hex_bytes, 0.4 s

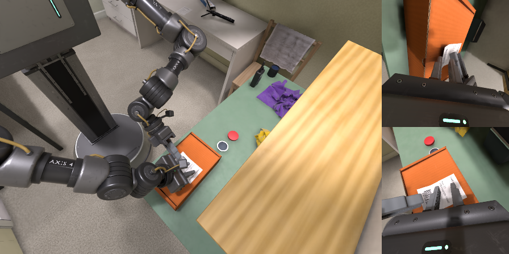R 30 624 196, 61 70 38, 54 -2 -84, 26. L -18 613 244, 57 64 -52, 47 -77 -43, 16. Base. Camera 720, 5 86 51, 100 -6 0

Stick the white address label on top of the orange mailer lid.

8277ED7D07F18057EEC378D779C6268008008008B4800800800
